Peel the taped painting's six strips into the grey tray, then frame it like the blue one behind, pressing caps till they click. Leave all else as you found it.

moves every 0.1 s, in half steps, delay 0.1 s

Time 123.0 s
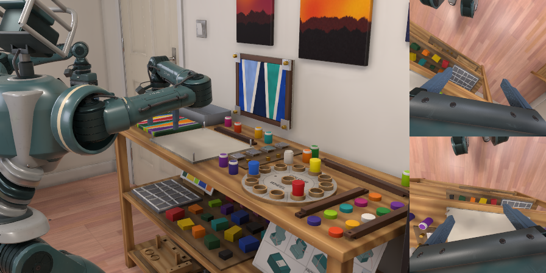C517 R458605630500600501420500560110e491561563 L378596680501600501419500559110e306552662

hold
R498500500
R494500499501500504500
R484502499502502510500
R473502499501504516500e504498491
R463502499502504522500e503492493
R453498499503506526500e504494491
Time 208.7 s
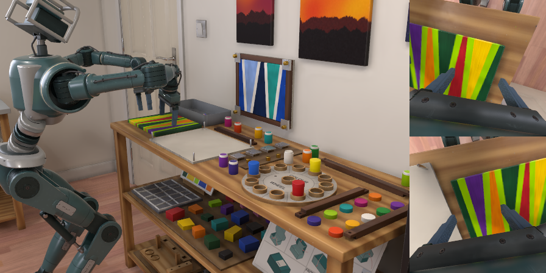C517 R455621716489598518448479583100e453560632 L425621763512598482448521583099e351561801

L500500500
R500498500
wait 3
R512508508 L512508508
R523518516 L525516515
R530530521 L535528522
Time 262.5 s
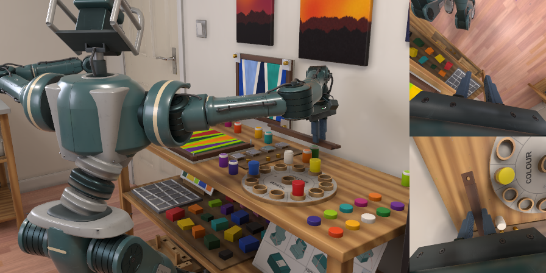C517 R586612605507600503414508449020e555561535 L391607662500600501410500544030e320562641

R418500602500498502500
R418498602500498502500
R418500602
R418500602500498502500e476486594
R420498601500498502500e468486596
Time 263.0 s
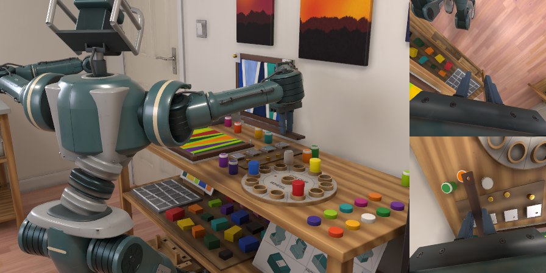C517 R563612632505600503415506448020e551557559 L391607662500600501410500544030e320562641

R420500601500498502500e460492597
R419502599500498502500e452500599
R423506595500498502500e447506592
R429512587500498502500e443512584
R444526570e448514569
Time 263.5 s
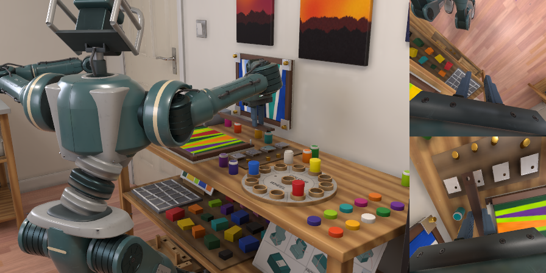C517 R544613657504600502415504447020e541556581 L391607662500600500410500544030e320562641

R457534553e459522551
R472530534e472520536
R483522520
R494510509
hold
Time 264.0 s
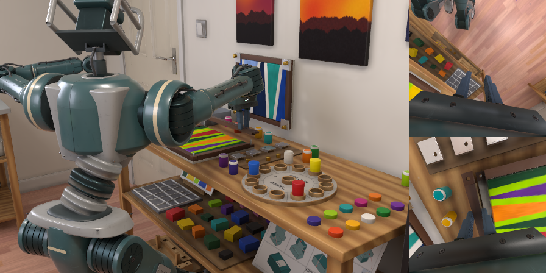C517 R533620670503600502416504446020e530561594 L391607662500600501410500544030e320561641

hold
hold
R490502490505500493500
R480506479508500488500
R478508480507498493500
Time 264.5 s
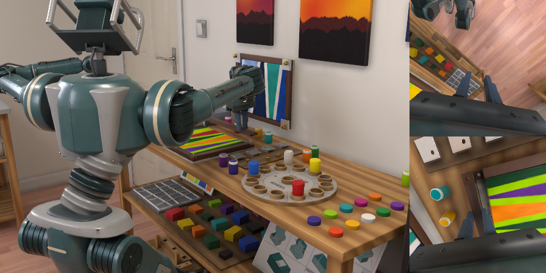C517 R532621668507600504416508447020e532560593 L391607662500600500410500544030e320561641

R483508487
R493512493500500500500
R498514498
R500514500
R500514500
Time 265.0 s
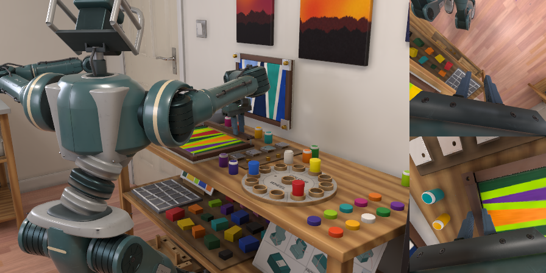C517 R529624666509599506416511446020e535560589 L391607662500600500410500544030e320561641

R502512500
R504508501498502498500
R504506501
R502506500497502496500
R502506502
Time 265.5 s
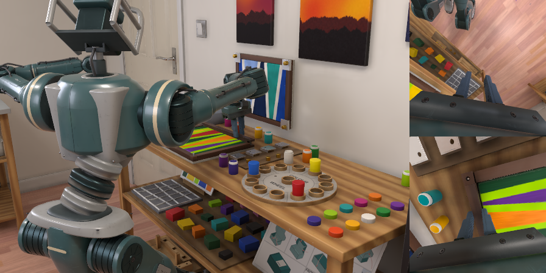C517 R529627666510599504416511447019e534561590 L391607662500600500410500544030e320561641

R501504504
R501500504500500500500
hold
hold
R500500500500500500500
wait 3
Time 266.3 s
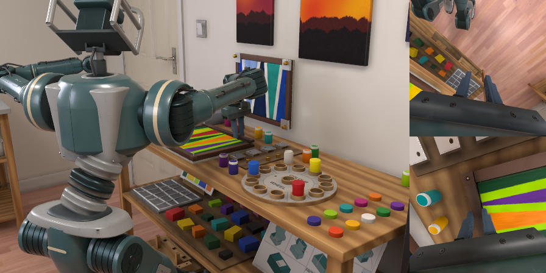C517 R529627666510599503416510447019e533562591 L391607662500600500410500544030e320561641

R500500500500500500510
R500500500500500500508
hold
hold
R500498500
R500490500
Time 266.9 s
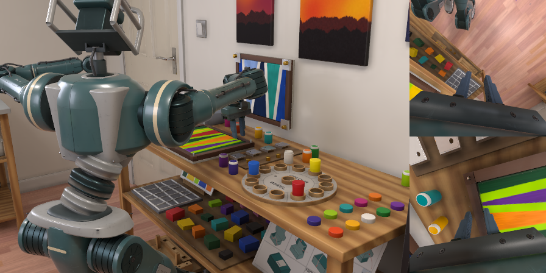C517 R529627666510599503416510447027e533562591 L391607662500600500410500544030e320561641

R502478498502502500522
R499468486502512500500
R499464474502524500524
R496472460502542502500
R496486446503558504500
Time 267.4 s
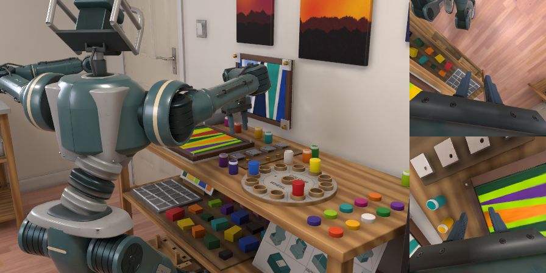C517 R529620662511599503410511458052e536558588 L391607662500600500410500544030e320561641

R494494440503570504500e530482453
R494498438503574504500e528484454
R494500436503576506500e527488452
R494500436503576506500e529494448
R494500436503576506500e527496448
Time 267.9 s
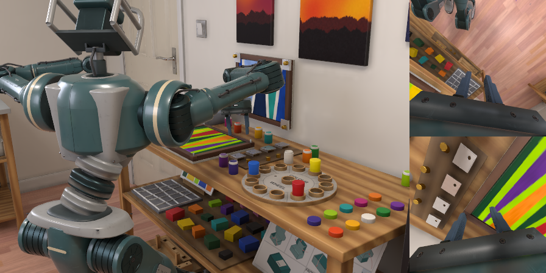C517 R527619644508600500405507529054e545554573 L391607662500600500410500544030e320562641

R492500438503576507500e524494446
R492502436502572508500
R493502434502566508500
R494504436501552506500
R494508438501534504500
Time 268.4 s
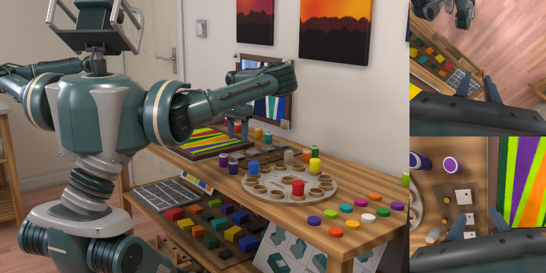C517 R525620627501600500439500579054e551554557 L391607662500600500410500544030e320561641

R494508450498516502500
R497506466
R499504484
R499502494500500500500
hold
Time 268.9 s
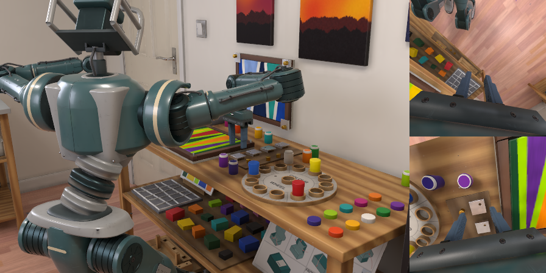C517 R524621619500600500445500584054e553556550 L391607662500600500410500544030e320561641

hold
R502514502
R502530502e499504506
R502540502
R502540502
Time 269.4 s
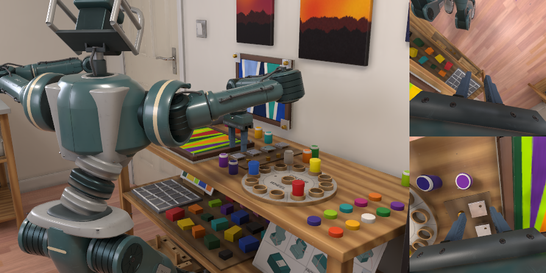C517 R524626619500600500445500584054e553557551 L391607662500600500410500544030e320562641

R502534500
R500522500500500500460
R500510500500500500460
R500504500500500500460
R500500500500500500460
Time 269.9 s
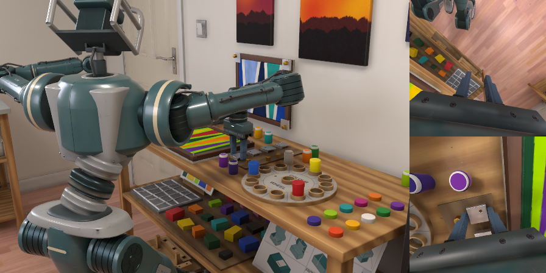C517 R525632619500600500445500584041e553559552 L391607662500600500410500544030e320562641

R500500500500500500490
R500500500500500500490
R500498500500500500490
R498488500
R496476501
R492458502500498500500
R488448502500492500500
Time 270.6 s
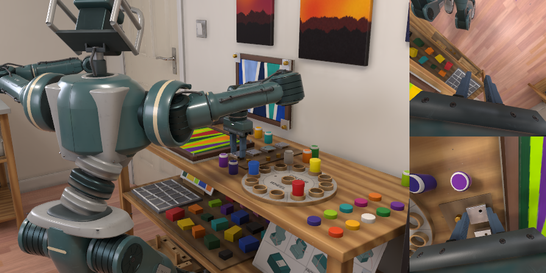C517 R524628619500600500445500584040e553558552 L391607662500600500410500544030e320562641

R478450502500476502500
R470464502500460500500e494478509
R460482504500444500500
R454494503500434500500
R450500504500428502500
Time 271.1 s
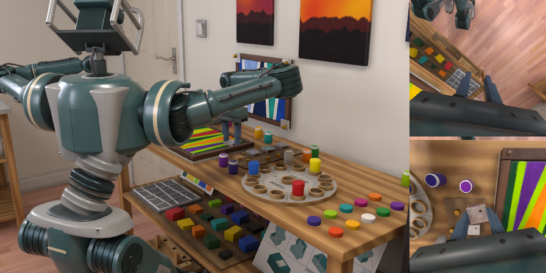C517 R518619620500600500424500565040e552554554 L391607662500600501410500544030e320561641

R450500506500428502500
R450502504498428500500e488494535
R450500504500428500500e486488533
R452500503500428502500
R452500503500430502500
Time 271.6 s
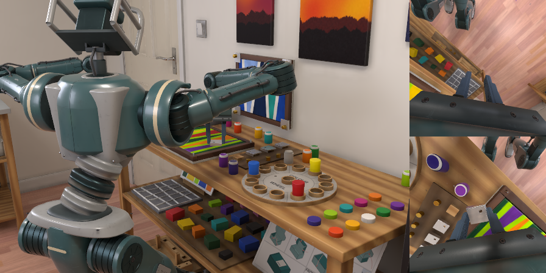C517 R503619621500600500400500496040e549553564 L391607662500600500410500544030e320562641

R450502504500436500500
R446506506500444500500
R446512504500460500500
R448516504500476500500
R460514502e482498532
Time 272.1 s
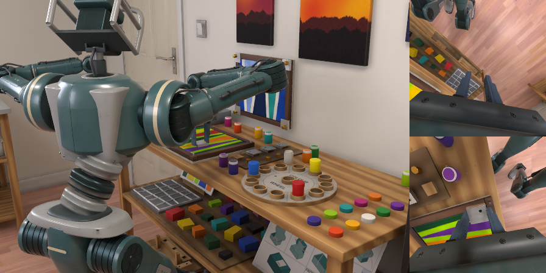C517 R490620622500600500413500450040e545553572 L391607662500600500410500544030e320562641

R474510503500498502500e486498521
R486506503
hold
hold
hold
